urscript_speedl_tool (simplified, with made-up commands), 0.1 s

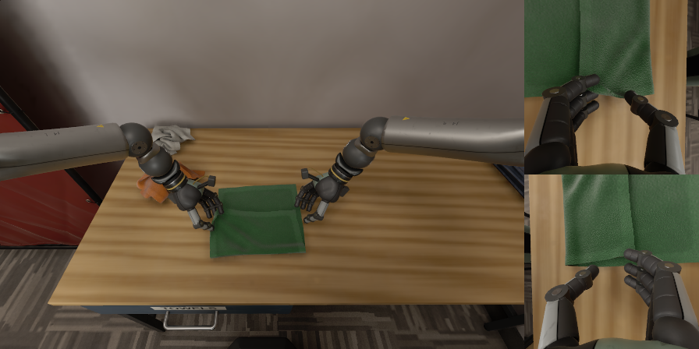R 134 609 381, -47 86 -20, -5 20 98, 37, tips 0 -28 145, 23 26 147, 0 27 146, -23 26 146. L -150 609 356, 48 86 -19, -5 -19 -98, 38, tips 0 29 145, 23 -26 147, 0 -27 147, -23 -27 147. Base. Head 0 49. Camera 1444, 0 75 66, 100 0 0

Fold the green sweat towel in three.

right: speedl(in_tool([0.017, 0.061, -0.040, -0.10, -0.28, 0.12]), a=5)
right: rq_move(179)
right: set_thumb([0.000, 0.000, 0.000])
right: set_index([0.000, 0.000, 0.000])
right: set_middle([0.000, 0.000, 0.000])
right: set_ring([0.000, 0.000, 0.000])
left: speedl(in_tool([0.006, -0.065, -0.048, 0.14, -0.26, -0.19]), a=5)
left: rq_move(178)
left: set_thumb([0.000, 0.000, 0.000])
left: set_index([0.000, 0.000, 0.000])
left: set_middle([0.000, 0.000, 0.000])
left: set_ring([0.000, 0.000, 0.000])
set_base([0.000, 0.000, 0.00])
set_head([0.00, 0.00])
